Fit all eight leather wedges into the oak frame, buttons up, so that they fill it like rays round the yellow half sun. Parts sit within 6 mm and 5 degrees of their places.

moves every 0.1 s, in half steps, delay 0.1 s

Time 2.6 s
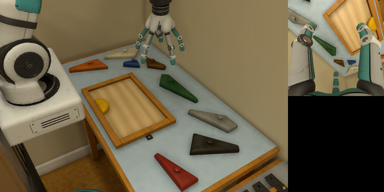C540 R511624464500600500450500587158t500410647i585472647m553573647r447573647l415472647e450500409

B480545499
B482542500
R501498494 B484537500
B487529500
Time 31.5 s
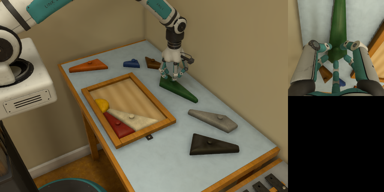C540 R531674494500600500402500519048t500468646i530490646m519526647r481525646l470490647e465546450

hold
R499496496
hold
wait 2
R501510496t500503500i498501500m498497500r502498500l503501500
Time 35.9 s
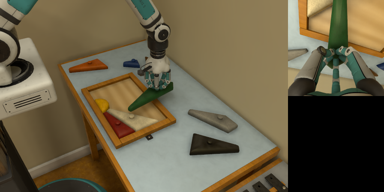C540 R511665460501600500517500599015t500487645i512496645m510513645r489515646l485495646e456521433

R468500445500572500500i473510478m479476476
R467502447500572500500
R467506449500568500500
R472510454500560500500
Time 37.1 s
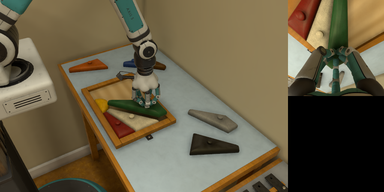C540 R499670441500600500588500547015t500487645i512496645m509513645r489515646l485495646e455517425

R502506500500502500500
R500514500
R500520498t501522485i474510479r520473476
R499522498
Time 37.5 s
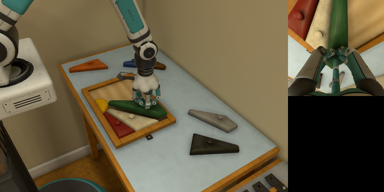C540 R500672442500600500589500546015t500487645i512496645m509513645r489515646l485495646e456518426

R499520498
R499516498
R501514496
R501510496
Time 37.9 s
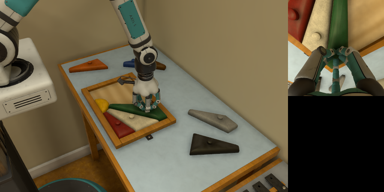C540 R500677442500600500589500546015t500487645i512496645m509513645r489515646l485495646e459522427

R499506498
R499502498
hold
hold
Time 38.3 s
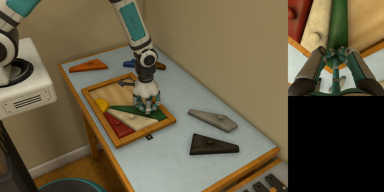C540 R500678441500600500589500546015t500487645i512496645m509513645r489515646l485495646e460523427

Rt500512493i486505491m488487490r511486490l517506490
Rt500499500i499500500m500499500r500499500l501500500
Ri501500500m500501500r500501500l499500500
hold
Rt500500499i500500499m500500499r500500499l500500499
R500496498t500499499i501500499m500500499r500500499l500500499
R499478498t500495500i505499500m502504500r497504500l496499500
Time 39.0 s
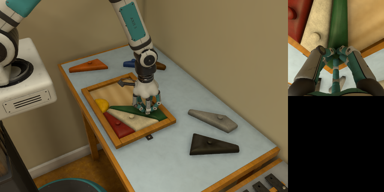C540 R500678441500600500589500546020t500485646i515495646m511515646r488517646l482495646e460523427

R496458501t500489500i511497500m505508500r494508500l491497500
R481448518500498498500t500487501i513496501m507510501r493510501l489496500
R465450543500496500500t500489501i511496501m507509501r494508501l490496501
R442466571500492500500t500493501i507497501m504505501
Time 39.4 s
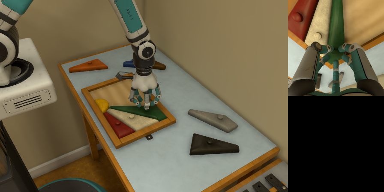C540 R497670444501600500588499547041t500473646i525492646m516523646r482525646l474492646e455518426

R428482590500490500500r500501500l497499500
R419494600502488500500r501499500
R419498602502488500500
R417500602501488502500
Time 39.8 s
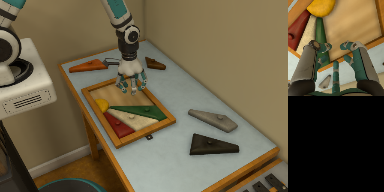C540 R484667461501600500585499553049t500468647i530490647m519526647r481527647l470490646e445513435

R417498602501490502500
R417498602502490500500
R417500602502488500500
R417500602501488502500
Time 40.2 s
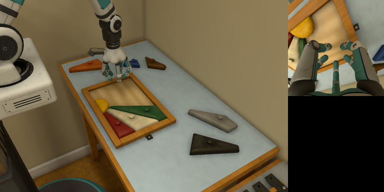C540 R464667485501600500580500560048t500468647i530490647m519526647r481526647l469490646e435513447

R419498602501490502500
R419498602502490500500
R419498602502488500500
R417500602501488502500
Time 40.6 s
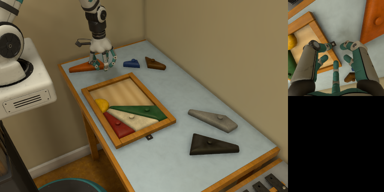C540 R449667505501600500576500566048t500468647i530490647m519526647r481526647l469490646e425516458

R419500600501488502500
R422508595502490500500
R431516584502492500500
R454528557502494500500
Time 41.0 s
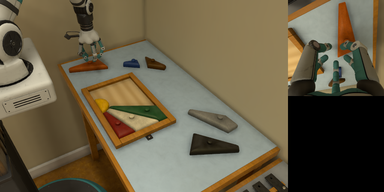C540 R430668528501600500569500572048t500468647i530490647m519526647r481526647l469490646e415522468

R477534529502496500500
R492524508
hold
hold
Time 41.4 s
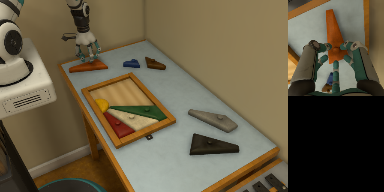C540 R425674535501600500568500574048t500468647i530490647m519526647r481526647l469490646e412529475

hold
R499508496t500502500i498501500m499498500r501498500l501500500
R499520496t500505500i495502500m497496500r503495500l504501500
R499526496t500505500i495502500m497496500
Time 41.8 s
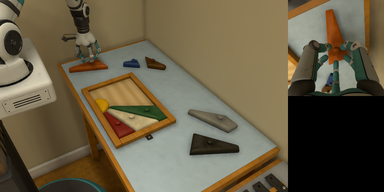C540 R425675534500600500567500574046t500469647i529490647m518525647r482525647l470490646e412529475

R500524498t500505500i495502500m497496500r504495500l504502500
R500518498t500505500i495502500m497496500r504495500l504502500
R500510498t500505500i495502500m497496500r504495500l504502500
Rt500505500i494502500m497495500r504495500l504501500
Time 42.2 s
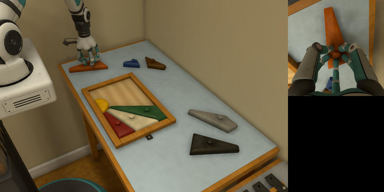C540 R425680535500600500567500574033t500476647i523493647m515520647r486519647l475492646e413533477

Rt500505500i494502500m497495500r504496500l505501500
Rt500505500i494502500m496495500r503495500
Rt500505500i494502500m496495500r503495500l505502500
Rt500505500i494502500m496495500r501499500l505502500
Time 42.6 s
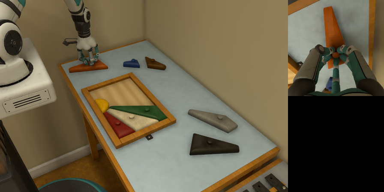C540 R425680535501600500567499574020t500482647i517495647m511515647r489514647l480493647e413533477

Rt500501499i499500499m499499499l505502500
Rt500500499l505502500
Rt500506497i491503496m495492496r506493496l506502497
Rt500516492i478507488m487481488r513483488l517505489
Rt500523486i468510477m480473477r519474478l527509479
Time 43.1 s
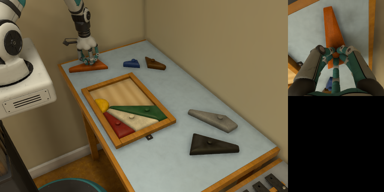C540 R425680535501600500568499574017t500484647i515495647m510513647r490513647l484495647e413533477

Rt500525484i466511473m479471473r520472474l531510476
Rl530509476
Ri467511474m480472474
hold
R499498496
R499482496
R499460494t500522486i470510477m482474477r519475478l527508479
R504438491t500517490i475508483m485478483r516480484l522507485
